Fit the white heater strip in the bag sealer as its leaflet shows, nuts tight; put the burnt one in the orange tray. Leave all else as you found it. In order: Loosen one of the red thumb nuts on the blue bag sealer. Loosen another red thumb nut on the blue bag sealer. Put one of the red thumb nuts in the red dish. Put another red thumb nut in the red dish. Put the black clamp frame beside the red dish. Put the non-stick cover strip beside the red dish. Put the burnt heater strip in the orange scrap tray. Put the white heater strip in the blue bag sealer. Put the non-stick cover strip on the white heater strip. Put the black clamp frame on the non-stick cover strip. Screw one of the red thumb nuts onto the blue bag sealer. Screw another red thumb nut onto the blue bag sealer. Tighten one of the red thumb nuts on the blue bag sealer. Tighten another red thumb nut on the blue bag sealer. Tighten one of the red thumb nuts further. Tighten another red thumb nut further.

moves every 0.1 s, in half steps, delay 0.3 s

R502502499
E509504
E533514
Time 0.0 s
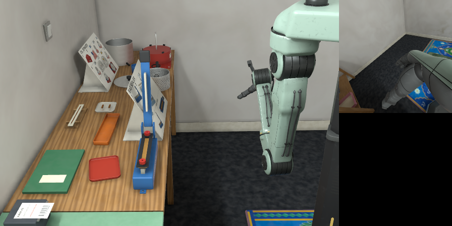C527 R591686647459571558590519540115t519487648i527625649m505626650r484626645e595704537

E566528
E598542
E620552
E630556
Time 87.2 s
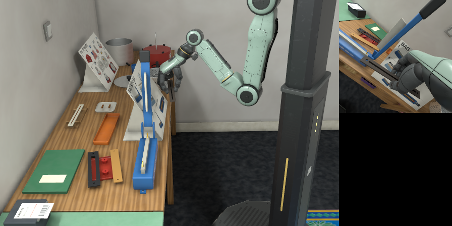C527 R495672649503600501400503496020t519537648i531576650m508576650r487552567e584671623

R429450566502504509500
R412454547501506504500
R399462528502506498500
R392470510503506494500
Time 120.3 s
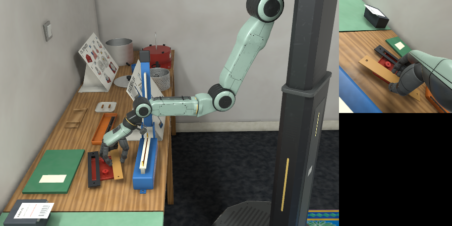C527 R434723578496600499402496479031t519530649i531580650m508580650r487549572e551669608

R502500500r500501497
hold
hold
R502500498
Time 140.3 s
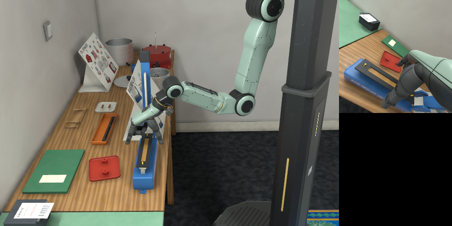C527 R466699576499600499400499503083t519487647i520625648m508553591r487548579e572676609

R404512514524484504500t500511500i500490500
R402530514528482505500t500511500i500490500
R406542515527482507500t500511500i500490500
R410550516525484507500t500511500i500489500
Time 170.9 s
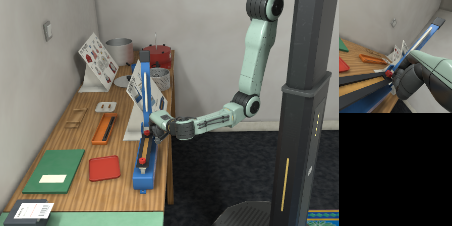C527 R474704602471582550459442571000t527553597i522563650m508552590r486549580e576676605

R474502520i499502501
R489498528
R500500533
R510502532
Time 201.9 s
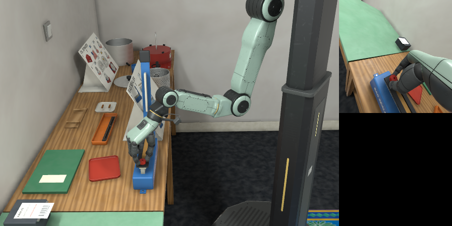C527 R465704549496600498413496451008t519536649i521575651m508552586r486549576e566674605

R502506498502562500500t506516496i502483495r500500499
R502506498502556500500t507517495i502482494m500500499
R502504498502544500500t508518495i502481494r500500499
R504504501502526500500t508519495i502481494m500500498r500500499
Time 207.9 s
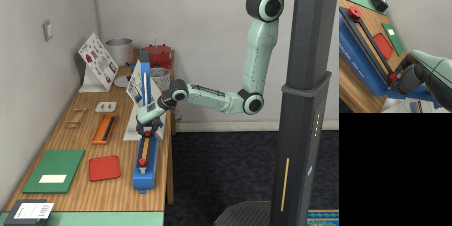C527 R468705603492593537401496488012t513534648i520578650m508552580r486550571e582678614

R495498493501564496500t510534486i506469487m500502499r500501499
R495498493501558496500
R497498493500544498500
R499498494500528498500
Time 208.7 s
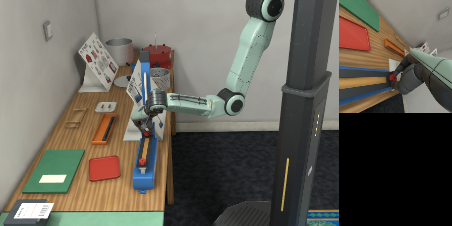C527 R467704603521593531424495565006t513538647i521573649m508554576r486551567e559672602

Rt505518495i502484495
Rt500499500i500499500
Ri500501500
hold
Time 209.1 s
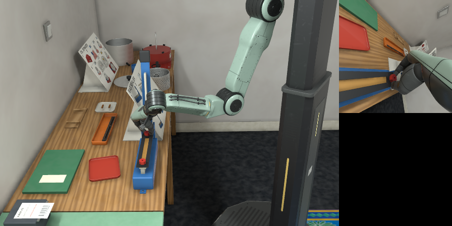C527 R468704603522593531425495566006t513538647i521574649m508554576r486551567e559671602

Rt501500499i500499499
Rt501499500i500499499
Rt501495500i499503499m500500501r500500501
Rt504492501i499506500m500501504r500498506
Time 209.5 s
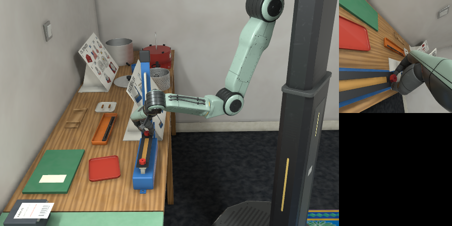C527 R467704603522593531425496566011t513536647i521578649m508554576r486551567e558671602

Rt506493501i499508501m500498508r500499506
Rt505497501i499505501m500500507r500499506
R502500500500494500500i500501501m500498509r500499506
R502498500500482500500t501501500i500501501r500499505
R504498499500464500500r500499504
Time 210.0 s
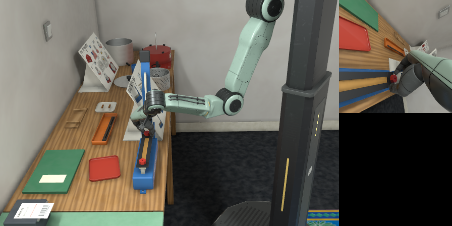C527 R467704602522593531425496566021t517529648i520583649m508553582r486550573e558671602

R507500497500448502500
R509500498500440502500i500498500m500500501
R509500498500436500500r500500501
R508502500500434500500
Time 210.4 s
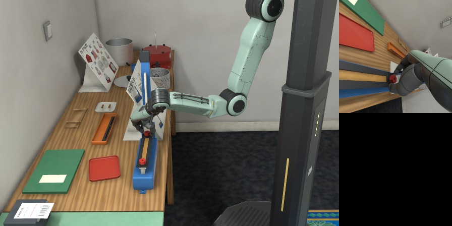C527 R467704602516593535413496549020t519529648i520585650m508552589r486549579e562673604

R508502501498436502500
R508502501498436502500
R506502499500438502500
R506502499500444502500
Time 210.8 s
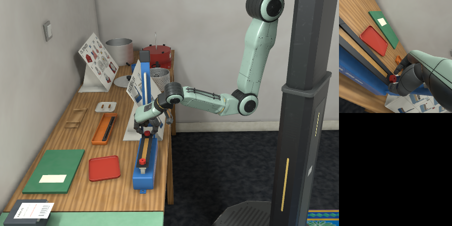C527 R468704602498592538400497503019t519529648i520583650m508552589r486549580e576677611

R504504501498458502500
R504504501498474500500
R502502500500488500500
hold
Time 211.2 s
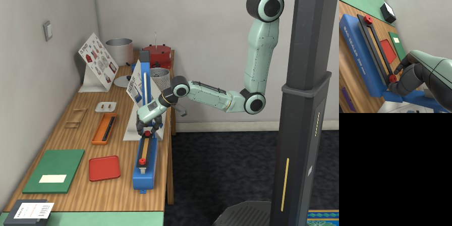C527 R468704602481593533409496460019t519529648i520583650m508552589r486549580e585678616

hold
Ri500498500
R502502498t500504500i500494500
Rt501507500i501491500
Rt500510500i501489500
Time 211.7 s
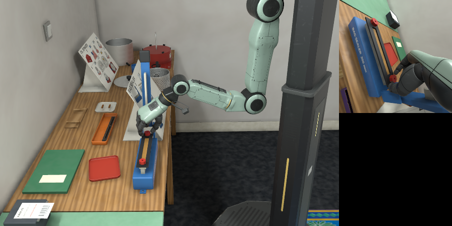C527 R468704603479593531412496452019t519529648i520583650m508552589r486549580e586678617

Rt501498500i501494500
Rt501506498i501492497m499500499r500500499
Rm500500498r500500498
Rt501510498i502489497m500500497r500500497
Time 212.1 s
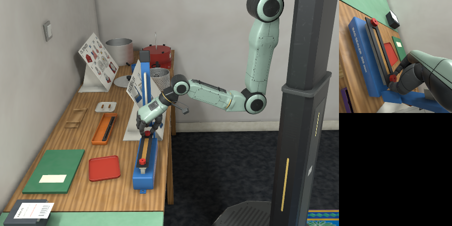C527 R468704603479593531412496452012t519533649i521576651m508552589r486549580e586678617

Rm500500497r500500497
R502502498500508500500t501510498i502487497m500500497r500500497
R502502498500520500500t501510498i502486496m500500497
R501504496500534500500t501511498i502485496r500501498
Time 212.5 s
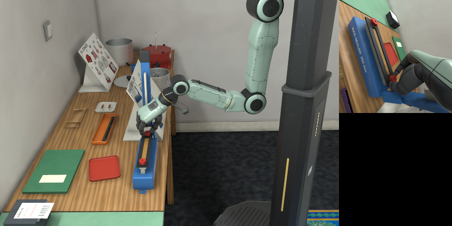C527 R468704603479593531412496452009t519535648i521575650m508552587r486549577e586678617

R501502496500546500500t502512497i502484495
R500502498500554500500t503514497i502484495m500500499
R498502498500554500500i503482494m500500499r500500499
R500502498502542500500t503515496
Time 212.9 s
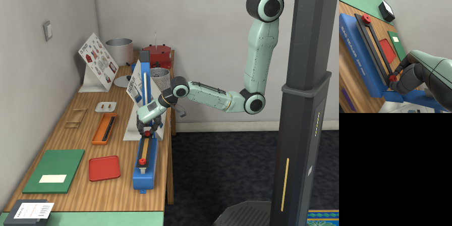C527 R468704602487593535403496475009t518536648i521574651m508552584r486550574e584678615

R500502498502530500500t503516496i503481494m500500499r500500499
R502502498500516498500t504517495i503480493m500500499r500500499
Rt504518495i503479493m500500498
Rt504519494i503478492r500500499
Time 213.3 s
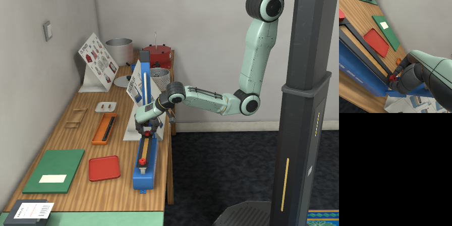C527 R467704603497593537400495505008t518536648i522574651m508552583r486550574e578677613

hold
R502502498500502500500t504521493i504476491
R502502498500510500500
R502502498500518500500t504523493i505474490m500500499r500501499
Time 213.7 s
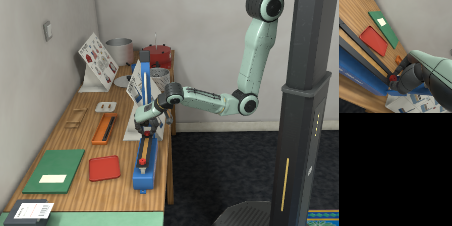C527 R467704603500593537400496509008t519536648i521574650m508553581r486550572e576677611

R500502498500534500500
R498502498500548500500t504524492i505472489m500501498r500501498
R498504498500552500500t504526491
R498504498500552498500t505527491i502471488
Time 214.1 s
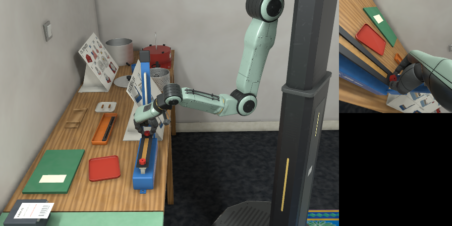C527 R467704603504593537402496520008t519536648i522574651m508553581r486550572e574677610

R499506496501542496500t506529490m500500499
R501506496501530496500t508530489i501470487r500500499
R502502498500516498500
Rt508531488i506468486m500500499
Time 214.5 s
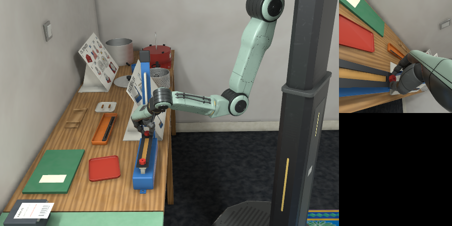C527 R467704603516593533417495555008t518536648i523573650m508554579r486551570e564673605

hold
Rt506533488i506466485r500500499
Rt505527491i505472489
Rt502510498i501489497
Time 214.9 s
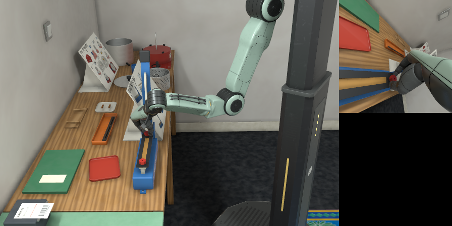C527 R467704603521593531423496563008t519536648i521573650m508553578r486551569e559672602

Rt499500500i497500500r500500501
Rt499500500i494501500r500500501
Rt500499499i498501499
hold
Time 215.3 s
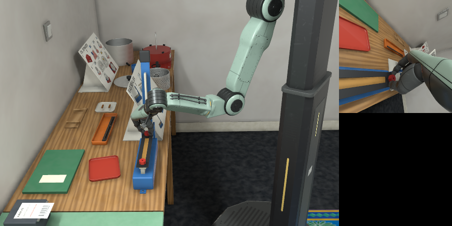C527 R467704603520593532423495563010t519535649i523574651m508553578r486551569e559672602

Rt501498499i499502499
Rt501494500i498507499m500500502r500499502
Rt501492500i498508499m500498505r500498506
Rt502492501i499506500m500497506r500499507
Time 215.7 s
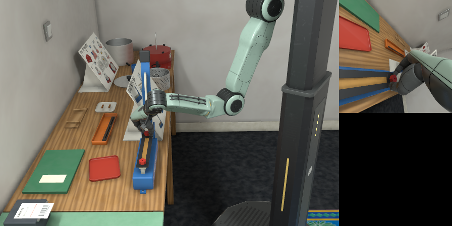C527 R467704603521593531423496563012t519534648i521577650m508553578r486551569e559671602

Rt502493501i500501500m500500508r500499507
R504500499500490500500t500499501m500501506
R504498499500478500500t499503500r500499503
R504496499500462500500t499505500m499500503
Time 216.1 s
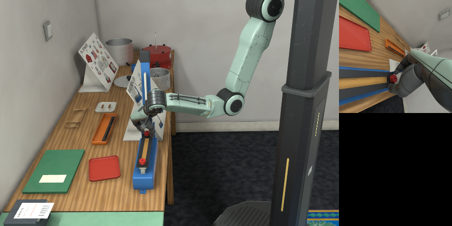C527 R467704602521593531422496563022t520526648i520583650m508551583r486549576e559671602

R507498497500448502500r500500501
R507502497500442502500t500502500
R506502499500440502500
R508502500500440500500
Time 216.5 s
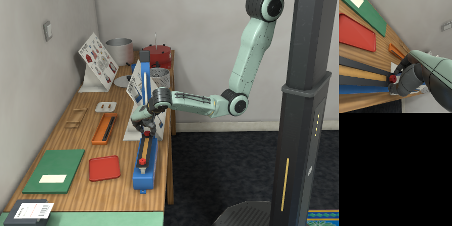C527 R467703602512593536408496539020t519529649i520583650m508552589r486548579e567675606

R508502500500442500500
R506502501498454502500
R504504501498468502500
R502504498500482502500
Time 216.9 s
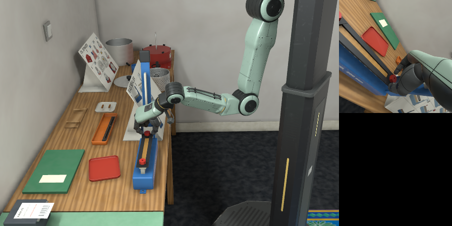C527 R468704602495592538400497495019t519529649i520583650m508552589r486548580e579677613

hold
hold
Rt500501500
Rt500504500i500496500
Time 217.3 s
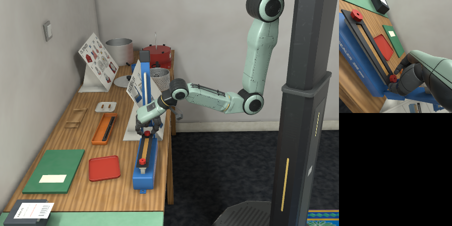C527 R468704603488593536402496479019t519529649i520583650m508552589r486548580e583678615

Rt500508500i500493500
Rt500510500i501490500
Rt500510500i501489500
Rt501505498i501497499m500501499r500500499
R500502500500502500500m500501498r500500498
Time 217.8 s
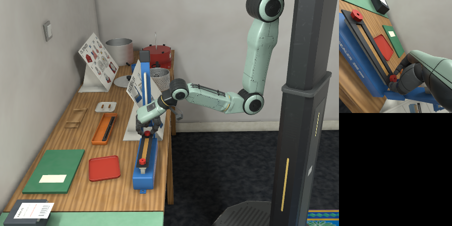C527 R468704603488593536402496480013t519534649i520579650m508552589r486548580e583678615

R500504500500512500500t501513497i501490497m500500497r500500497
R500502498500526500500t501514498i501488498m500500497r500500497
R499502496500542500500t501515498i501488498m500500497r500501497
R496502497500556500500t503515497i502487497
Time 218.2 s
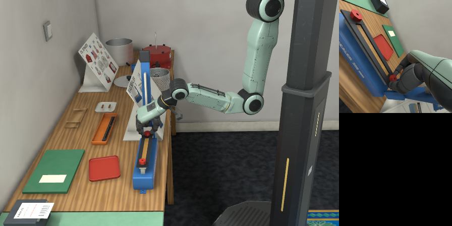C527 R468704603489593536402496482011t519535648i521576650m508553588r486548578e583678615

R496502499500552500500t503515496i502486496m500500498
R498502500502538500500t504516495i503485495r500500499
R500502500502520498500t504518495i502484495
Rt504519494m500500499r500500499
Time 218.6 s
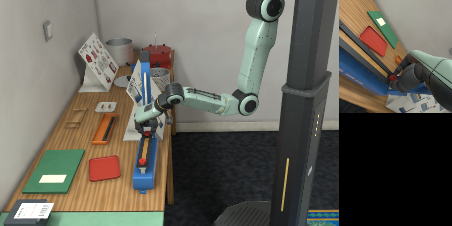C527 R467704602502593537401496516008t518537650i521575651m508553585r486549575e576677611

Rt505520494i502483495r500500499
R502502498500500500500t505521494m500500498r500500499
R502502498500502500500t505522494i503481494r500500499
R500502500500510500500t505523493i503480493
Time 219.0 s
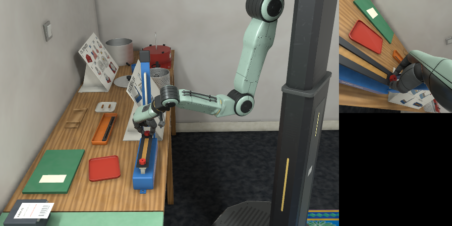C527 R467704602507593537404496528008t518537649i521575650m508553583r486549574e571676608

R500502500500520500500t505524493i504479493r500501499
R500502500500536500500t505525492i503478492m500500499
R498502500500548500500t506526492i504477492r500500499
R498502500500542500500t506526491i503476491m500500499r500500499
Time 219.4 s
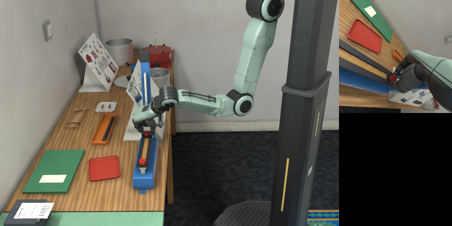C527 R467704603509593537406496533008t518537649i521575650m508553582r486549573e570675608

R500502500500530500500t507528491i504475491m500500499
R502502500500516500500t508529490r500500499
Ri505474490m500500499
R502502498500502500500t508530489i505473489m500500499r500500499
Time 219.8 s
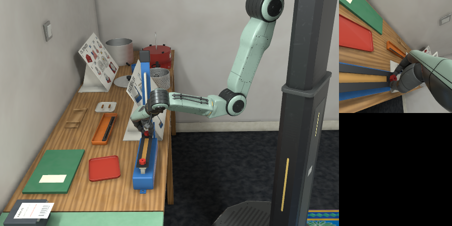C527 R467704603519593532420496559008t517537649i521575650m508553581r486550572e561672603

Rt508531489i505472489m500500498r500501499
Rt506526491i503476491m500500499
Rt502510498i500491498r500500501
Rt499500500i499500500m500500501r500499501
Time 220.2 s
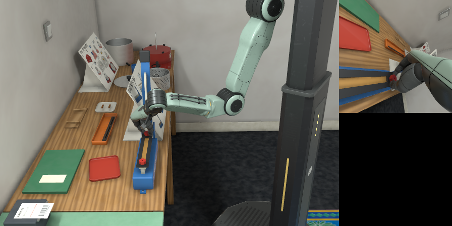C527 R467704603521593531423496563007t518537649i522575650m508553580r486550571e559672602

Rt500499500i500501500
Ri500501500
Rt501499500
Rt501498500i500502500
Rt501493499i499506499m500500502r500500502
Rt502491499i498509499m500499506r500499505
Rt503492499i498507499m500500506r500499506
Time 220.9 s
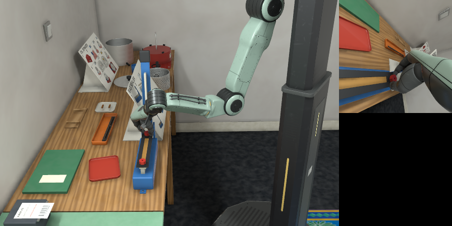C527 R467704603521593531423496563011t517535649i522577651m508553580r486550571e559671602

Rt502498500i499501500m500500506r500499505
Rt500502500m500500503r500500503
R502500500m500500503r500500502
Rm500500502
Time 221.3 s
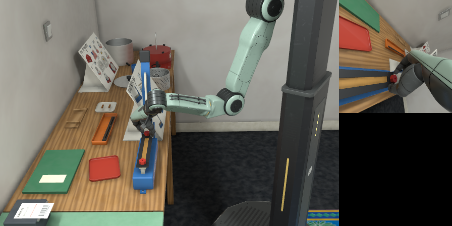C527 R467704602521593531423496563023t519527648i520585650m508552585r486549577e559672602

R502500498500498500500t500501500
R502498498502486500500i499499500r500500501
R504498499502472500500
R507498497500456500500
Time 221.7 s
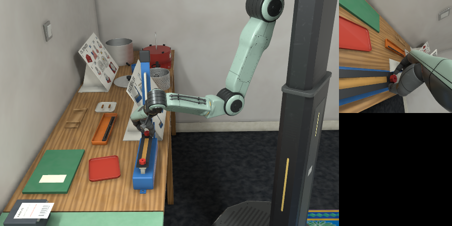C527 R467704603521593531423496563020t519529648i520583650m508552589r486549579e559672602

R509500498500440500500
R508502500500434500500
R508502500498432502500
R506502499498432502500
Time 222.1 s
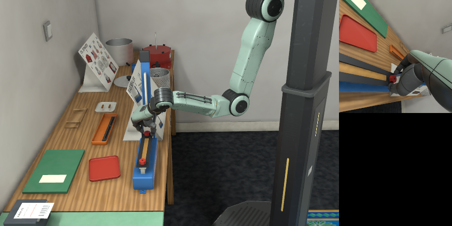C527 R467703602510592537406496535019t519529648i520583650m508552589r486549580e569675607

R506502499500434502500
R506502501500444502500
R506504501500460502500
R504504501498478502500
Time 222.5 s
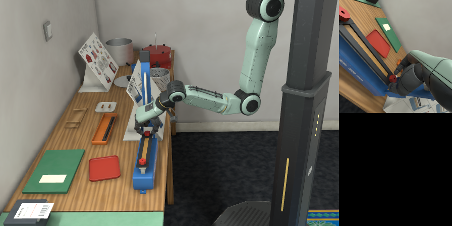C527 R468704602491593537401496484019t519529648i520583650m508552589r486549580e581678614

hold
hold
hold
Ri500498500
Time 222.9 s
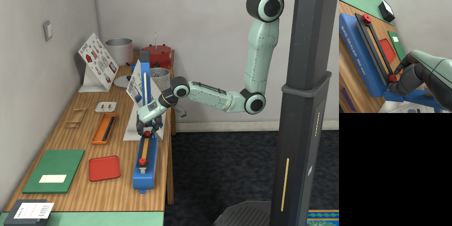C527 R468704603483593534406495465019t519529648i520583650m508552589r486549580e585678616

Rt500504500i500495500
Rt500508500i501492500
Rt500511500i501490500
Rt500510500i501495500
Rt501503499i501496499
R500502498t501505498i501493498m500500499r500500498
